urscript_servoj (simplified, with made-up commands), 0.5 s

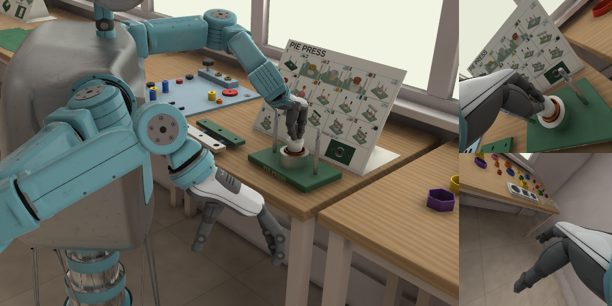R joints 114 128 -78 140 -95 80 -151, 271 -479 222, 0 0 -100, 96 -29 0, 96, tips 15 -12 123, 21 106 124, 4 106 125. L joints 100 25 -102 105 52 -103 123, 537 155 108, 9 7 -99, -72 -69 -11, 0, tips 15 -37 124, 24 -50 125, 6 -54 125. Torso joints 283. Base. Camera 153 -1137 710, 14 89 -44, 99 -15 1
right: servoj([1.9870, 2.2331, -1.3617, 2.4442, -1.6632, 1.4048, -2.6434])
right: rq_move(0)
right: set_thumb([0.015, -0.012, 0.123])
right: set_index([0.021, 0.106, 0.124])
right: set_middle([0.004, 0.106, 0.125])
left: servoj([1.7493, 0.4444, -1.7806, 1.8385, 0.9092, -1.7913, 2.1512])
left: rq_move(255)
left: set_thumb([0.015, -0.037, 0.124])
left: set_index([0.024, -0.050, 0.125])
left: set_middle([0.006, -0.054, 0.125])
set_torso([0.283])
set_base([0.000, 0.000, 0.0000])

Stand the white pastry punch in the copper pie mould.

left: servoj([1.7230, 0.4387, -1.7923, 1.8298, 0.8844, -1.7790, 2.1634])
left: set_thumb([0.016, -0.045, 0.121])
left: set_index([0.023, -0.048, 0.124])
left: set_middle([0.006, -0.049, 0.123])
set_base([0.000, 0.000, 0.0001])
